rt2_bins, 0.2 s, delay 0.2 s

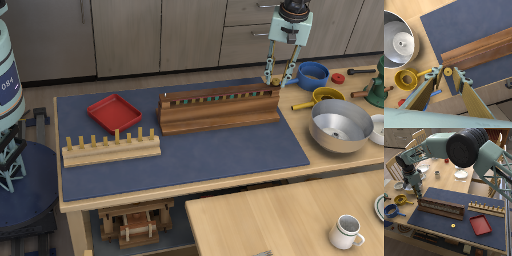R 1033 220 165, 0 0 -100, -100 -3 0, 35. Base. Camera 1019 -1042 1081, -14 70 -69, 96 27 8

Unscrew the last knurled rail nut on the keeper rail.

0 128 128 128 128 128 65 204 128 128 128
